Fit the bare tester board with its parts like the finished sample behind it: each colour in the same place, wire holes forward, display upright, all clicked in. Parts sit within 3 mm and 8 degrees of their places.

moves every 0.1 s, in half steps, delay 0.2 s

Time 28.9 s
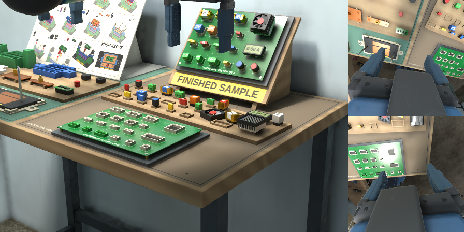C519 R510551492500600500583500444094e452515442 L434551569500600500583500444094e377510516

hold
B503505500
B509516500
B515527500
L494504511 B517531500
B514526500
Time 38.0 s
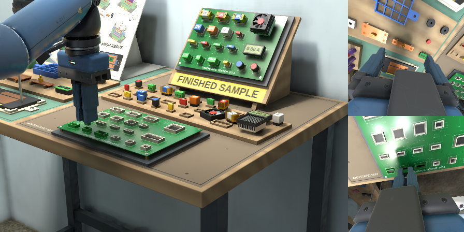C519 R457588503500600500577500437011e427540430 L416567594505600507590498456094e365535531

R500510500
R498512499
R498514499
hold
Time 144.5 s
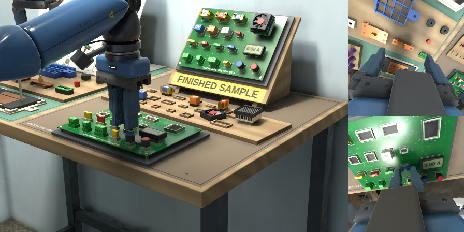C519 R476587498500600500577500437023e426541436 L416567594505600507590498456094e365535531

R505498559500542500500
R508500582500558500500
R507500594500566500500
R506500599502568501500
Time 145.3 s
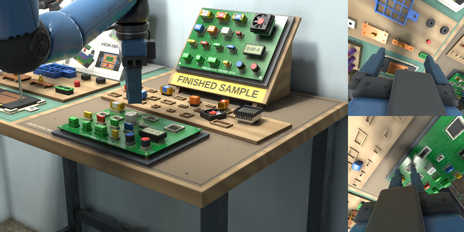C519 R479586535500600500497500400023e442539462 L416567594505600507590498456094e365535531

R507498592503566500500
R506500580503558500500
R504502558502542501500
R503504537502526501500
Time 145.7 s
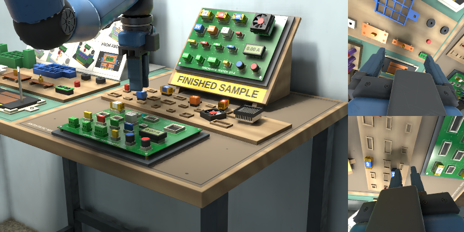C519 R480586555500600500452500412023e448533480 L416567594505600507590498456094e365535531

R503504515501512498500
R500500503501504498500
hold
hold
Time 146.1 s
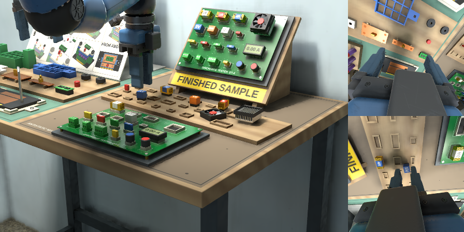C519 R480587558500600500444500417023e450531484 L416567594505600507590498456094e365535531

R498510499
R498522499
R500526497
R500524497
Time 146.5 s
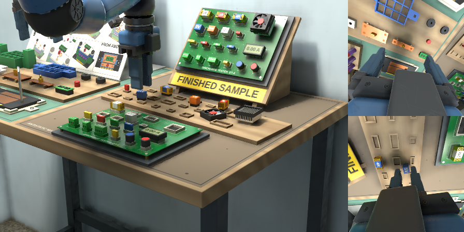C519 R480590558500600500445500417023e449531484 L416567594505600507590498456094e365535531

R498516499
hold
R500498500
R500498500500500500477
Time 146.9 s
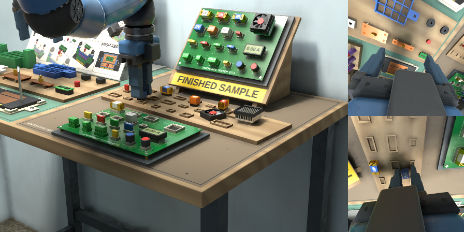C519 R480593557500600500445500417023e449531483 L416567594505600507590498456094e365535531

hold
hold
hold
hold
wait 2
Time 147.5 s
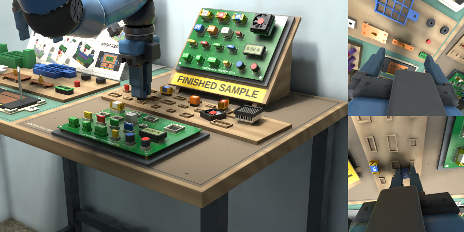C519 R480593557500600500445500417015e449531484 L416567594505600507590498456094e365535531

hold
R500480500
R498462499500498500500
R497458495500486500500
R495462488500472500500
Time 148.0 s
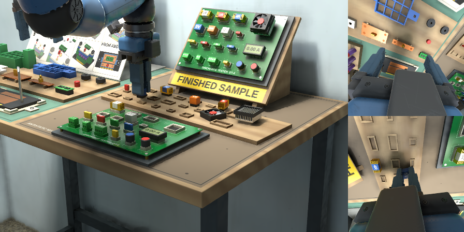C519 R480588557500600500445500416015e449531483 L416567594505600507590498456094e365535531

R490476481500452500500
R486494473500432500500
R484500469500422500500
R484500469500418500500
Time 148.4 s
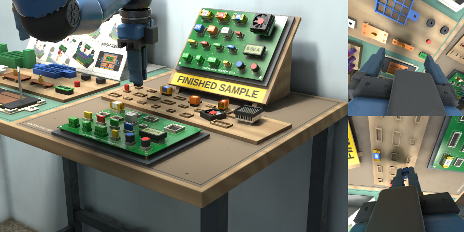C519 R478583553500600501479501402015e448533479 L416567594505600507590498456094e365535531

R483500468497416500500
R483500468497416500500
R482500469500416500500
R483500468500416500500
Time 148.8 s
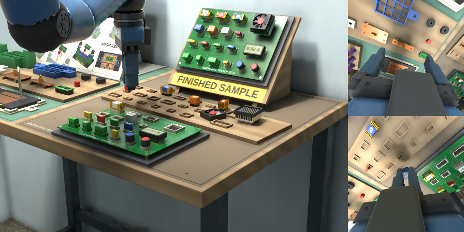C519 R474583545500600500549500413015e445536473 L416567594505600507590498456094e365535531

R483500468500416500500
R483500468500416500500
R483500468500416500500
R483500468498416499500
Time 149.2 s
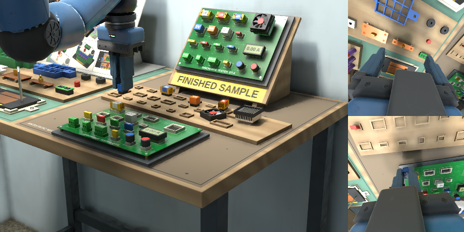C519 R470583539500600500588501453015e442539466 L416567594505600507590498456094e365535531

R483500468498416499500
R483500468499416502500
R483500468499416502500
R484500469500418500500
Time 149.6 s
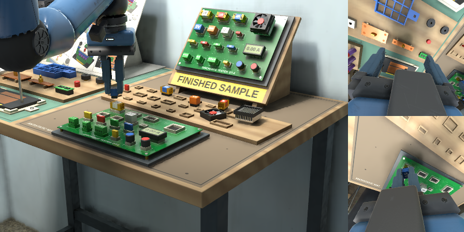C519 R466583532500600500599500516015e439540459 L416567594505600507590498456094e365535531

R486506470500424500500
R486512473500432500500
R490516481500450500500
R493518489500470500500
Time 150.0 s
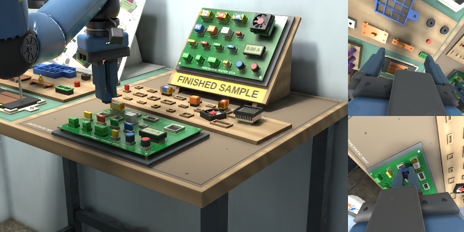C519 R463585525500600500570500571015e436541452 L416567594505600507590498456094e365535531

R497512495500486500500
hold
hold
R499504502
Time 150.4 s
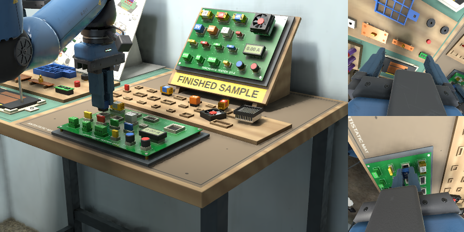C519 R462587524500600500563500578015e435541450 L416567594505600507590498456094e365535531

R499512502
R497518500
R498520499
R500512500
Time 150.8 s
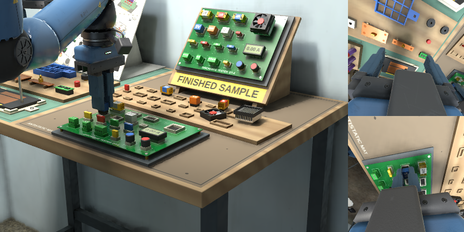C519 R462590524500600500563500578015e435541450 L416567594505600507590498456094e365535531

hold
hold
hold
R500502500
R500498500
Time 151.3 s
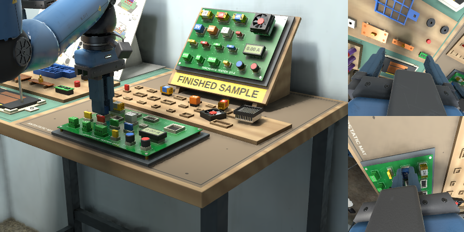C519 R462590524500600500563500578015e435541450 L416567594505600507590498456094e365535531

hold
hold
hold
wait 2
R500498500498500499514
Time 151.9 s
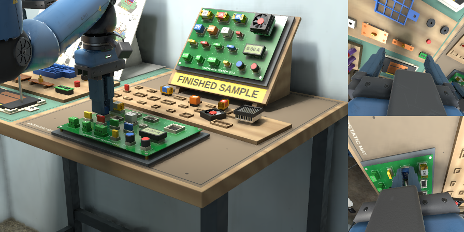C519 R462590524500600500563501578015e435541449 L416567594505600507590498456094e365535531

R500498500498500499508
hold
R500498500501500498500
hold
hold
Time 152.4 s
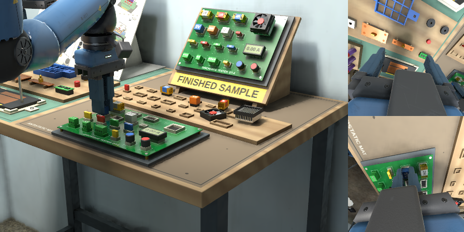C519 R462590524500600500563500578029e435541449 L416567594505600507590498456094e365535531

hold
hold
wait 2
R500482500
R502468501
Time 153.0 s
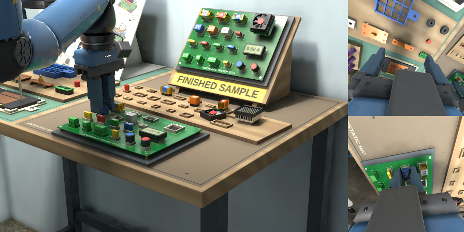C519 R462590524500600499563500578023e435541449 L416567594505600507590498456094e365535531

R513478506
R527492512500498500500
R547498521
R567500529500496500500
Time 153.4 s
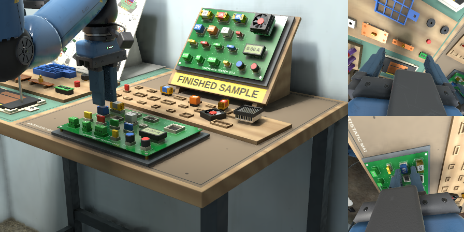C519 R466586526500600500562500578023e436541452 L416566594505600507590498456094e365535531

R576500534
R580500535500496500500
R580500535
R580498535500496500500
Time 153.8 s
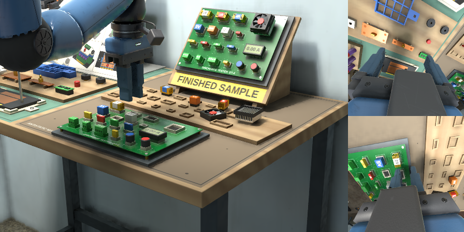C519 R481586532500600500560500580023e443539463 L416567594505600507590498456094e365535531

R580498535
R578498534500496497500
R574498533
R565498528501498498500
